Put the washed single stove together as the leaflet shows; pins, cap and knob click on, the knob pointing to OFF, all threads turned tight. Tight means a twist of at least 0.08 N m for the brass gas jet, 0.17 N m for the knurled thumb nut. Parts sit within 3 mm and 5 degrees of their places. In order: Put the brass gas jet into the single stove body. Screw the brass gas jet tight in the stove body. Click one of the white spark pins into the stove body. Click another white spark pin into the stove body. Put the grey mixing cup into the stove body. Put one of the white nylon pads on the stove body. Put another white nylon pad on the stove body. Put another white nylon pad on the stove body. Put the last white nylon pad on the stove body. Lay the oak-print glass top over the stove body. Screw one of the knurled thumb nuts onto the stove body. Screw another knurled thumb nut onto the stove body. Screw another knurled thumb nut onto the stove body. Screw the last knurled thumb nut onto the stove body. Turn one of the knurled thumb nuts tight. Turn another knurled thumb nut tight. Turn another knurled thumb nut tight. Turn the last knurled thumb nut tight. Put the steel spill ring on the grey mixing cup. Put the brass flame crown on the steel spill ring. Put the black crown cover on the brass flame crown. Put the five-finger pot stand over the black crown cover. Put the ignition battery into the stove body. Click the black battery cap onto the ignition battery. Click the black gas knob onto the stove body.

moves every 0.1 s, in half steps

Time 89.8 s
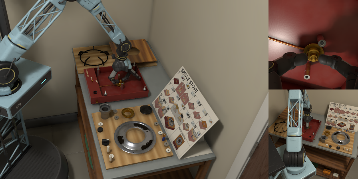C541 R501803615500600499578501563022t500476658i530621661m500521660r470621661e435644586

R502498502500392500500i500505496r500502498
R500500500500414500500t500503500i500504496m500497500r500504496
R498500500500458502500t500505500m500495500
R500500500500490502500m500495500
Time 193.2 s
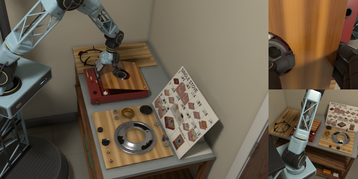C541 R479787608486599496405485473055t500457675i530535677m500535677r470535677e441634548

R498496498501500504500
hold
Rt500533491i500485497m500484497
hold
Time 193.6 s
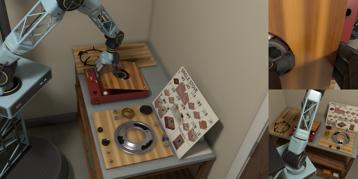C541 R479787608485599496405485473055t500457675i530535677m500535677r470535677e441634548

R496496499498500500500
R494498499499500496500t500522495i500490498m500489498r500491498
R500496502503500491500t500505499i500498500m500497500r500498500
R509492503504500487500t500500499i500501500m500501500r500501500
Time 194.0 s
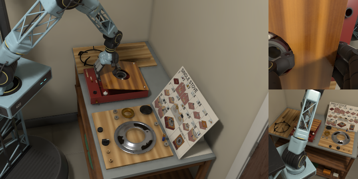C541 R479787608489599497405489472057t500455675i530535677m500535677r470535677e439633548

R510486502505500481500t500501500
R509482503506500477500t500501500i500501500r500501500
R502482502506500477500t500500499m500499500
R500482500506500475500t500498500i500502500m500502500r500502500
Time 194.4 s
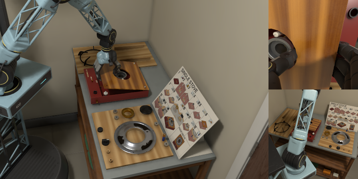C541 R480785609504600501404504472062t500453675i530539677m500538677r470538677e431627550

R496482499508500474500t500495500i500508500m500508500r500508500
R493484497506500477500t500495501i500509501m500510501r500510501
R493494497505500481500t500497501i500509501m500509501r500509501
R494502499504500485500t500500501i500505500m500505500r500505500
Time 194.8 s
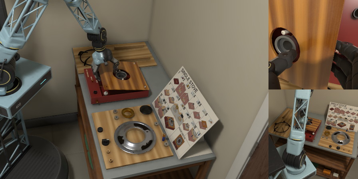C541 R480783608522597506406523473077t500448676i530549678m500549678r470549678e420620556

R494506499502500488500t500502500
R494506499502500490500t500503500i500499500m500499500r500499500
R496506499503500491500i500497500m500497500r500497500
R498502498501500494500i500496500m500496500r500496500
